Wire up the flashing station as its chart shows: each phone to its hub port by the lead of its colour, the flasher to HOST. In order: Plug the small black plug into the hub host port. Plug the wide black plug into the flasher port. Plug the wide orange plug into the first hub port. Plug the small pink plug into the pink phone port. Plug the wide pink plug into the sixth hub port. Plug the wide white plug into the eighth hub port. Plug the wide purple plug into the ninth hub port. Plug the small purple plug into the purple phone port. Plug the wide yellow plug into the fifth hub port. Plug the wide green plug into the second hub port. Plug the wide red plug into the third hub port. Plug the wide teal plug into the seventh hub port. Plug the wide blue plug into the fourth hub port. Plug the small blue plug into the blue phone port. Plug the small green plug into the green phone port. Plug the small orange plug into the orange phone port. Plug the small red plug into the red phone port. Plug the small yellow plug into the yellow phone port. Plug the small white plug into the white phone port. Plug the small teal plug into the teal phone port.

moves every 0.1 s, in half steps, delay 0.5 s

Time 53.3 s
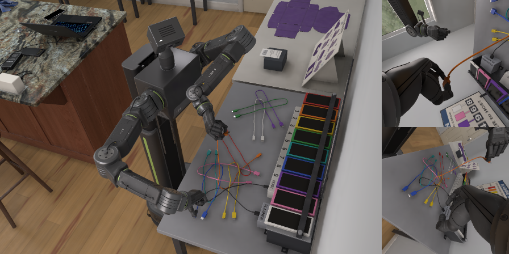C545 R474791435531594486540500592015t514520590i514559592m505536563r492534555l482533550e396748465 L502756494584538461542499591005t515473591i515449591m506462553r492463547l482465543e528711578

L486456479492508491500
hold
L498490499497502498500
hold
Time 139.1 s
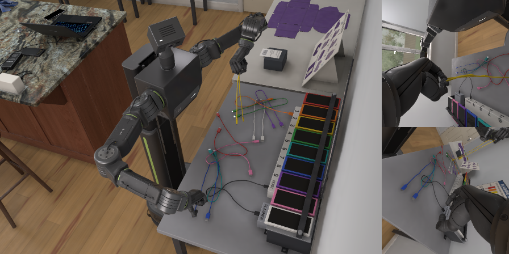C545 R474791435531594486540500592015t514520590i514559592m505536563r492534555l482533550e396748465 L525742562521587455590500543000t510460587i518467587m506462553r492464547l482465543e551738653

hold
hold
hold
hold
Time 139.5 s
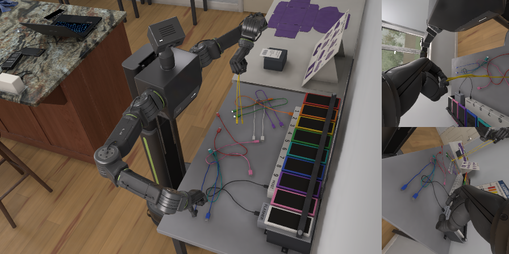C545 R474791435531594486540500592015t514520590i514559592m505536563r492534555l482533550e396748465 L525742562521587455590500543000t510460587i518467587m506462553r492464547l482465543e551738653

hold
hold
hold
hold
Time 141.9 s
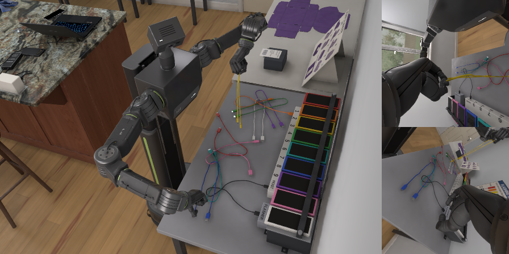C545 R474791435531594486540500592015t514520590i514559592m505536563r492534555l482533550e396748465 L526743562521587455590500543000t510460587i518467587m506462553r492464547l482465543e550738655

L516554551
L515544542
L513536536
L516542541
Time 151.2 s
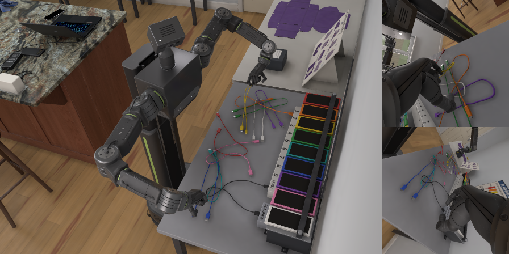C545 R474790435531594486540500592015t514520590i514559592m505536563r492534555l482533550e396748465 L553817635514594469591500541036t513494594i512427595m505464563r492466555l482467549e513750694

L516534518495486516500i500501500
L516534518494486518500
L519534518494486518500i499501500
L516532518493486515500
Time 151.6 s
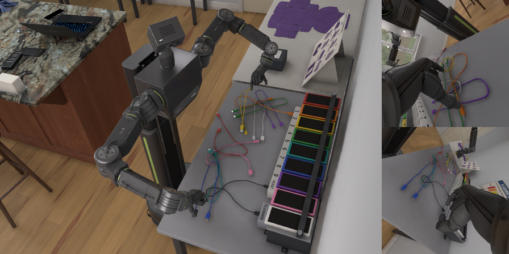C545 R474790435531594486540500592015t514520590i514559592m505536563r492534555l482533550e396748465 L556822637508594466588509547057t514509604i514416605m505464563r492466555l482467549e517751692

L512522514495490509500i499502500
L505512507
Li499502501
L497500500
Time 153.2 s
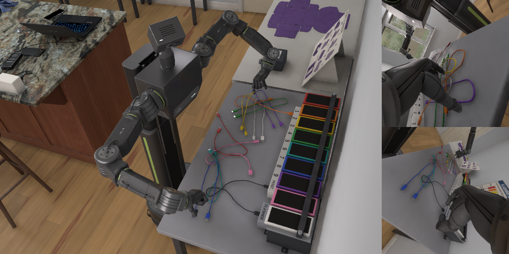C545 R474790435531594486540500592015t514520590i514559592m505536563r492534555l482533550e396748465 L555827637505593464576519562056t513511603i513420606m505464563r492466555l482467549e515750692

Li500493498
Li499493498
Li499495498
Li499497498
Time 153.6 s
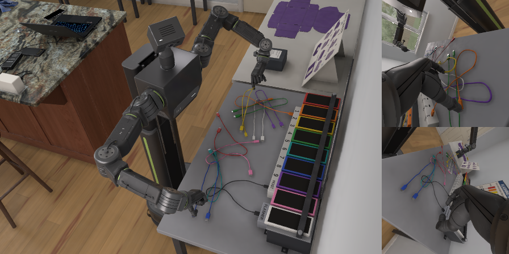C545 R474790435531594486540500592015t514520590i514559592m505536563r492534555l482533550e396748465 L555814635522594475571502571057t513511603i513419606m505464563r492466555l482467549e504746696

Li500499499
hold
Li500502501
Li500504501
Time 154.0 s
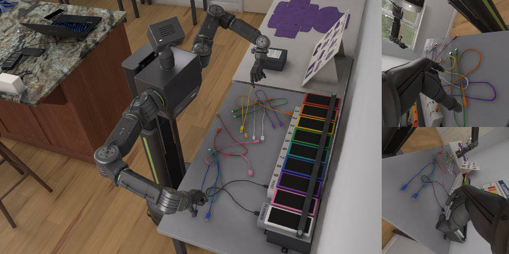C545 R474791435531594486540500592015t514520590i514559592m505536563r492534555l482533550e396748465 L555812634525594477569500572061t513511603i513411604m505463563r492466555l482467549e503746697

Li500506502
Li500506502
Li500505502
Li500504501
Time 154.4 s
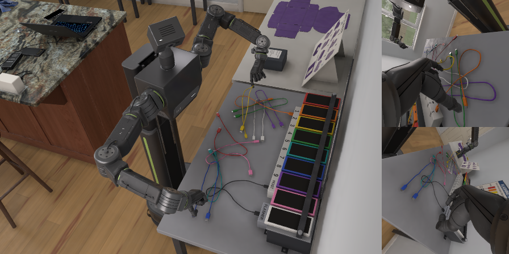C545 R474790435531594486540500592015t514520590i514559592m505536563r492534555l482533550e396748465 L554812634525594476569500572061t513511603i513410603m505464563r492466555l482467549e503746697

Li500498500
Li500495499
Li500495498
hold
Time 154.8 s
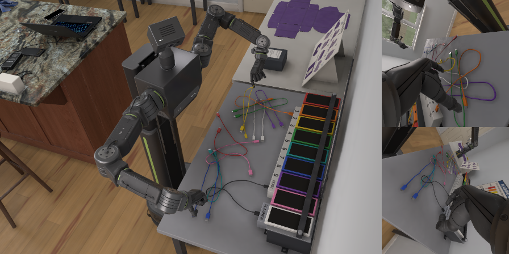C545 R474790435531594486540500592015t514520590i514559592m505536563r492534555l482533550e396748465 L555812634525594476569500572058t513511603i513417605m505463563r492466555l482467549e503746697

Li500498499
Li500499500
Li500501500
Li500501501
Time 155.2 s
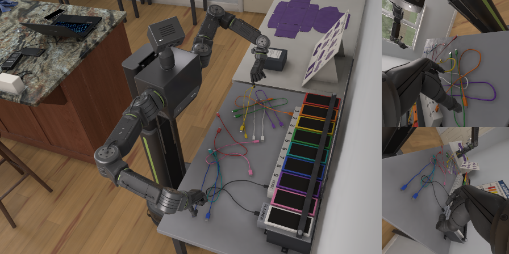C545 R474790435531594486540500592015t514520590i514559592m505536563r492534555l482533550e396748465 L555812634525594476569500572059t513511603i513416605m505464563r492466555l482467549e503746697

Li500499500
Li500497499
hold
Li500497499
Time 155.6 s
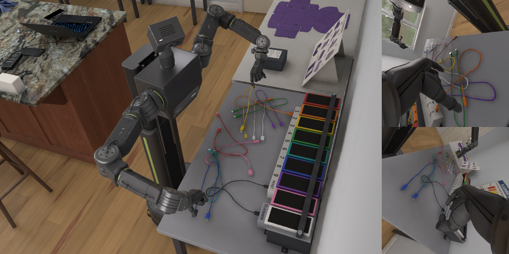C545 R474790435531594486540500592015t514520590i514559592m505536563r492534555l482533550e396748465 L555812634525594476569500572060t513511603i513414604m505464563r492466555l482467549e503746697

hold
Li500501500
Li500501500
hold
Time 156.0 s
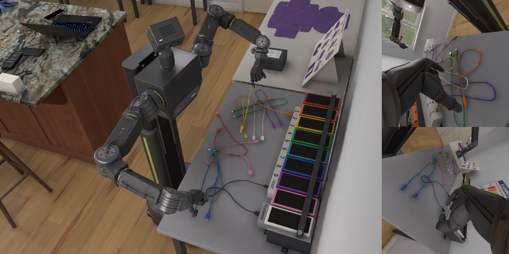C545 R474790435531594486540500592015t514520590i514559592m505536563r492534555l482533550e396748465 L555812634525594476569500572060t513511603i513413604m505464563r492466555l482467549e503746697

Li500499500
Li500499500
hold
hold
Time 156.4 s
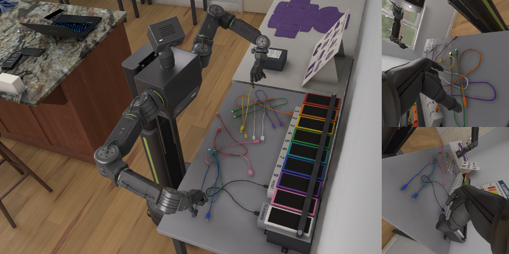C545 R474790435531594486540500592015t514520590i514559592m505536563r492534555l482533550e396748465 L555812634525594476569500572060t513511603i513413604m505464563r492466555l482467549e503746697

hold
hold
hold
Li500501500
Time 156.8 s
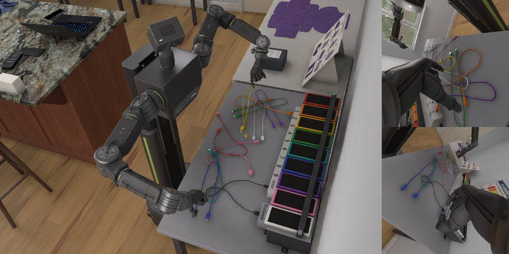C545 R474790435531594486540500592015t514520590i514559592m505536563r492534555l482533550e396748465 L555812634525594476569500572061t513511603i513412604m505463563r492466555l482467549e503746697

Li500502500
Li500503501
Li500500501
Li500499500
hold
Li500499499
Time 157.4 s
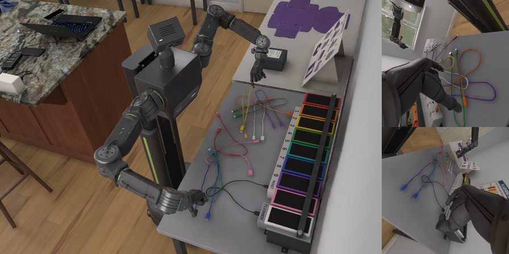C545 R474790435531594486540500592015t514520590i514559592m505536563r492534555l482533550e396748465 L555812634525594476569500572060t513511603i513413604m505464563r492466555l482467549e503746697

hold
Li500495497
Li500494497
Li499493497
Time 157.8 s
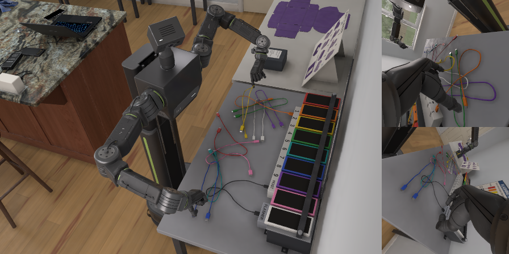C545 R474790435531594486540500592015t514520590i514559592m505536563r492534555l482533550e396748465 L555812634525594476569500572059t513511603i513415605m505463563r492466555l482467549e503746697

Li499493497
hold
Li500494497
hold
hold
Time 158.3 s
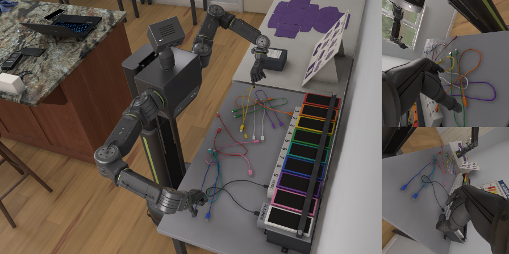C545 R474790435531594486540500592015t514520590i514559592m505536563r492534555l482533550e396748465 L555812634525594476569500572060t513511603i513414605m505464563r492466555l482467549e503746697

hold
hold
hold
hold
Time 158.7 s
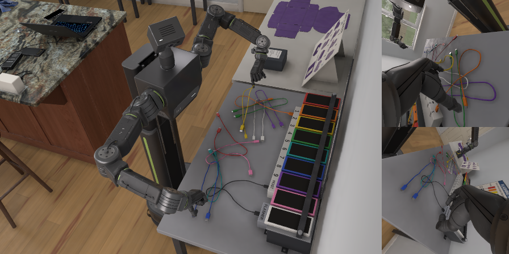C545 R474790435531594486540500592015t514520590i514559592m505536563r492534555l482533550e396748465 L555812634525594476569500572061t513511603i512411604m505463563r492466555l482467549e503746697

hold
hold
Li501497499
hold
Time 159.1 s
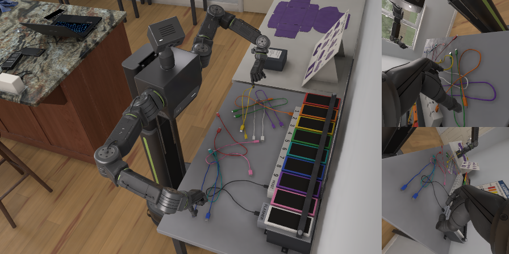C545 R474790435531594486540500592015t514520590i514559592m505536563r492534555l482533550e396748465 L555812634525594476569500572061t513511603i512410603m505464563r492466555l482467549e503746697

Li500498499
hold
Li500501500
hold
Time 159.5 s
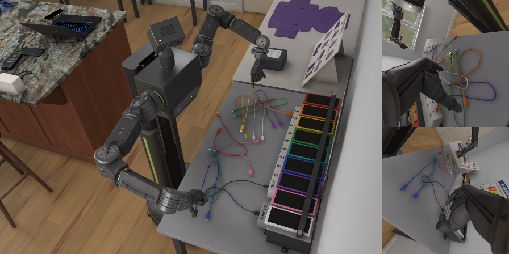C545 R474790435531594486540500592015t514520590i514559592m505536563r492534555l482533550e396748465 L555812634525594476569500572062t513511603i513410603m505464563r492466555l482467549e503746697

Li500499499
hold
hold
Li499496498
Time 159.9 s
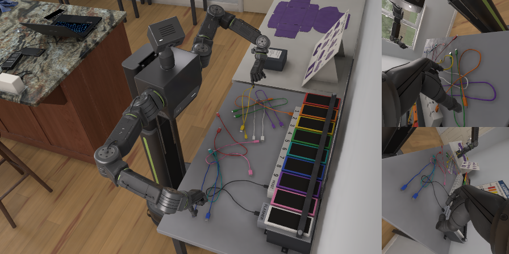C545 R474790435531594486540500592015t514520590i514559592m505536563r492534555l482533550e396748465 L555812634525594476569500572061t513511603i513411604m505464563r492466555l482467549e503746697

Li499495498
hold
Li500495498
Li500497499
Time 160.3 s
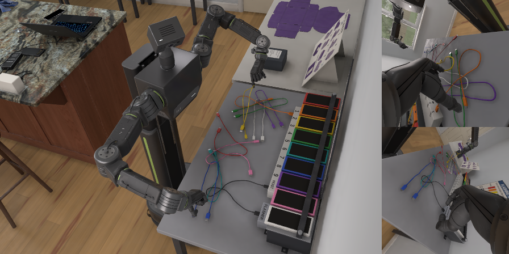C545 R474790435531594486540500592015t514520590i514559592m505536563r492534555l482533550e396748465 L555812634525594476569500572060t513511603i513414605m505464563r492466555l482467549e503746697

hold
hold
hold
Li501500500
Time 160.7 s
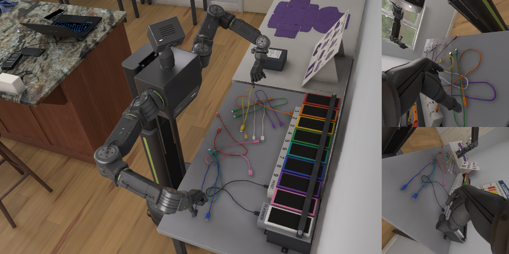C545 R474790435531594486540500592015t514520590i514559592m505536563r492534555l482533550e396748465 L555812634525594476569500572061t513511603i512411604m505464563r492466555l482467549e503746697

R501500506t500501500i500497500 Li501501500
R506502525500498500500t501503500i501495500
R516504551i501495500
R528510588498494499500t501503500i501495500
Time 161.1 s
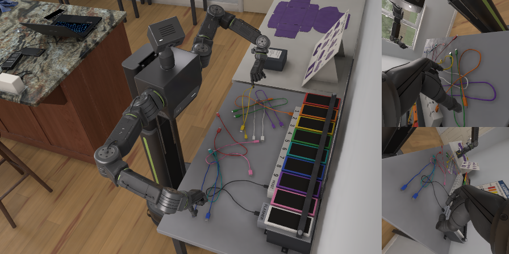C545 R474790435531594486540500592015t514520590i514559592m505536563r492534555l482533550e396748465 L555812634525594476569500572062t513511603i512409603m505463563r492466555l482467549e503746697

R539514622500492497500t500503500i500495500
R546516645500490497500t500503500i500495500 Li499500500
R550516656501490496500t500503500i501495500
R554518662501490496500t500503500i501495500e510492497 Li499501500
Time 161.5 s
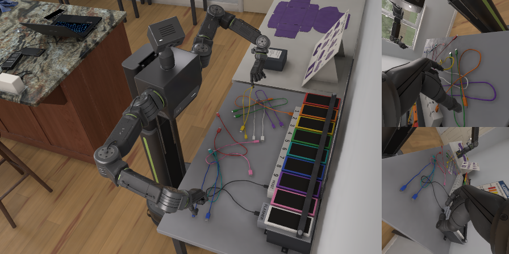C545 R475791439531594486539500592011t514522590i515555592m505536563r492534555l482533550e395749465 L555812634525594476569500572061t513511603i513410603m505464563r492466555l482467549e503746697

R554518664501488496500t500503500i501495500
R554520664501486496500t500503500i500495500
R552522663501482496500t500504500
R554526662501474496500t500504500e593480479
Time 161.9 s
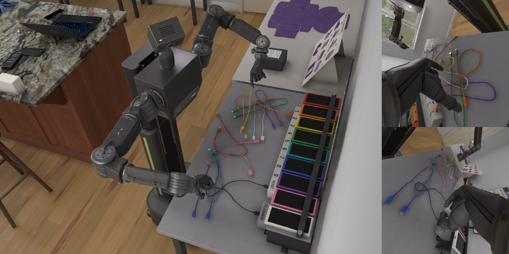C545 R482794460533594487535501594005t515526591i515549592m506536563r492534556l482533550e393750466 L554812634525594476569500572061t513511603i513410603m505464563r492466555l482467549e503746697

R555530660501466496500t499504500e617476480 Li501502501
R559536658502456497500t500505500e642478484 Li501503501
R560540657502448497500t500505500e662488495 Li501505501
R560542657502444494500t500500499i500498499e673502509 Li500505501
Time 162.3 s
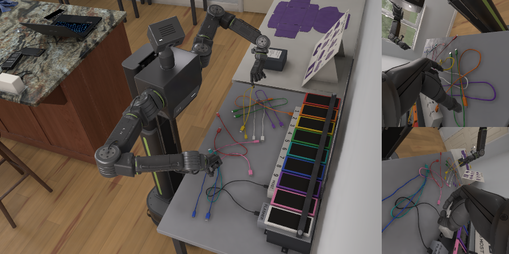C545 R492797487535593488528501596000t515529591i516544592m506536563r492534556l482533550e399748464 L555812635525594476569500572061t513511603i512412603m505464563r492466555l482467549e503746697

R560542657502442494500t501502498i501496498m500500498r500500499l500500499e677514524 Li500504501
R560544657502442494500r500500498l500500498e679526541 Li500504501
R560544657504442495500m500500497r500500497e675538559 Li500504501e500504500
R561544655504442495500t500503499m500500497l500500498e670548578
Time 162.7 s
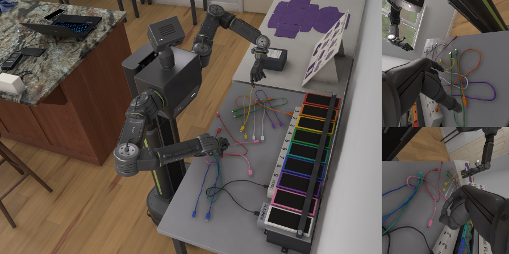C545 R502803513538593497506501600000t514534591i516544592m506536563r492534556l482533550e421744461 L555812635525594476569500572059t513511603i513415604m505464563r492466555l482467549e503746697

R561544652504442495500r500500498l500500498e658558591 Li500502501
R557544647504446495500m500500498r500501498e642562604 Li500502501
R553548636502452494500l500501499e621562608
R549554622501460496500e600566609 Li499498499
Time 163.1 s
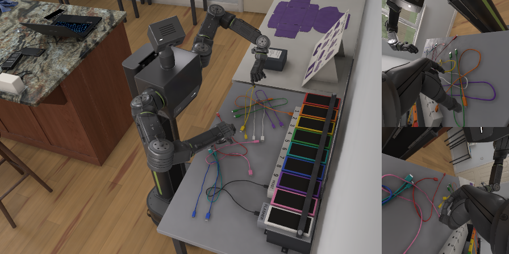C545 R512810538538592510474501597000t515533590i516542592m506536560r492534554l482533549e451747467 L555812635525594476569500572056t513511603i513420605m505464563r492466555l482467549e503745697

R541558606501468496500t500502498i500498498e579560603 Li499497499
R533552584502478497500 Li499496499
R523542564501484498500 Li500493499
R513526538t501502499 Li500492498
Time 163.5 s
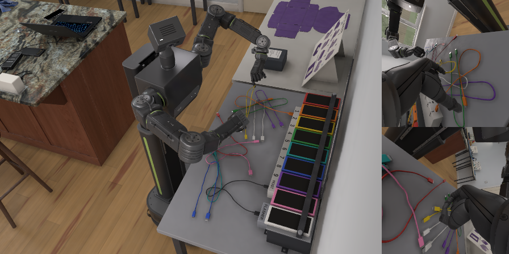C545 R522818563534591522445500584000t514533591i516542592m506536558r492534551l482533547e475756482 L555812635525594476569500572055t513511603i513423607m505464563r492466555l482467549e503746697

Li500493498
Li500494498
Rt500502499
Li500499500
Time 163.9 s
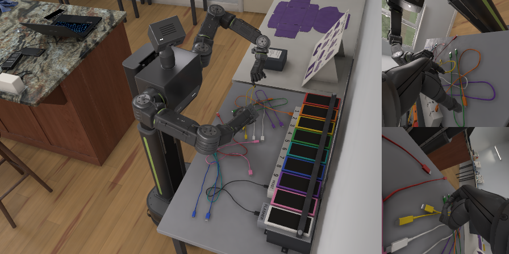C545 R529827578531591528433500574000t514533590i516542591m506536557r492534551l482534546e486765497 L555812635525594476569500572057t513511603i513419606m505464563r492466555l482467549e503746697

hold
hold
L497498500
hold
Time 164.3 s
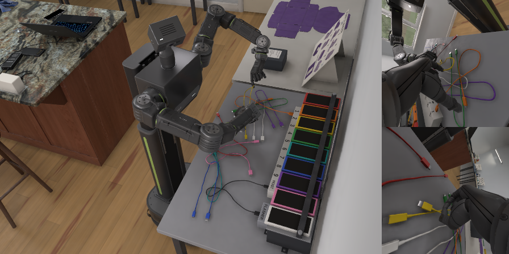C545 R529829581530591529432500573000t515533590i516542591m506536557r492534551l482534546e487767500 L555812635525594476569500572061t513511603i513411603m505464563r492466555l482467549e503746697

R497498498
R497500495
hold
hold
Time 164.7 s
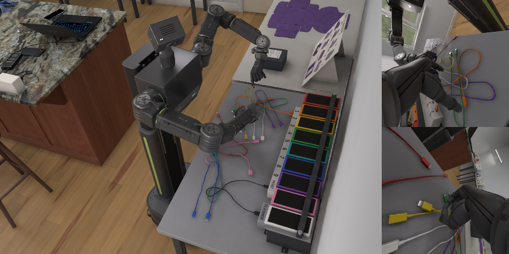C545 R530829581530591529432500573000t514533590i516542591m506536557r492534551l482534546e487767500 L555812635525594476569500572061t513511603i513411604m505464563r492466555l482467549e503746697

hold
hold
Rt500501499i500499499 Li501500499
hold
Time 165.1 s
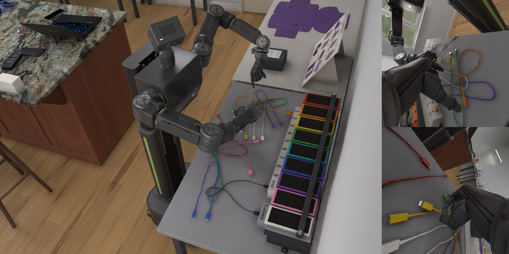C545 R529829580531591529432500573000t514533590i516542591m506536557r492534551l482534546e487767499 L555812635525594476569500572061t513511603i513411604m505463563r492466555l482467549e503746697

Li501500500
Li500499500
Ri501498499
Li499500500
hold
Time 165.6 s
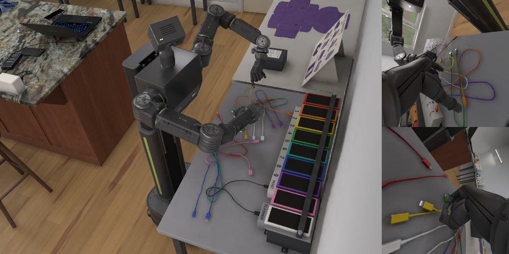C545 R529829580531591529432500573000t514533590i516542591m506536557r492534551l482534546e487767499 L555812635525594476569500572060t513511603i513412604m505464563r492466555l482467549e503746697

hold
hold
Rt501502499 Li500501500
Li500502500
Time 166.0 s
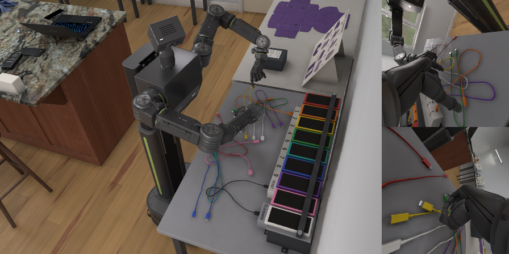C545 R529829580531591529432500573000t514533590i517542591m506536557r492534551l482534546e487767499 L555812635525594476569500572061t513511603i514411604m505464563r492466555l482467549e503746697

Li500503501
Li500499500
Rt500502500
Li500497500
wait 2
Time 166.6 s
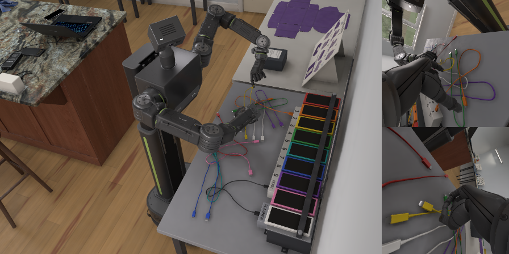C545 R529829580531591529432500573000t515533589i517542591m506536557r492534551l482534546e487767499 L555812635525594476569500572060t513511603i513414604m505463563r492466555l482467549e503746697

hold
hold
hold
hold
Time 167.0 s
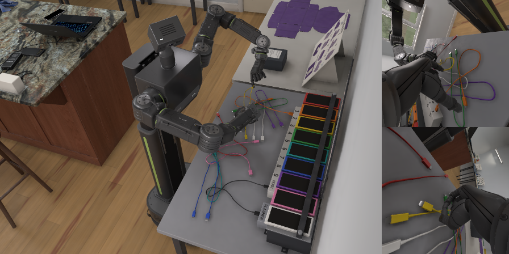C545 R529829580531591529432500573000t515533590i517542591m506536557r492534551l482534546e487767499 L555812635525594476569500572061t513511603i513411604m505463563r492466555l482467549e503746697

Li500499499
hold
hold
Li500499500
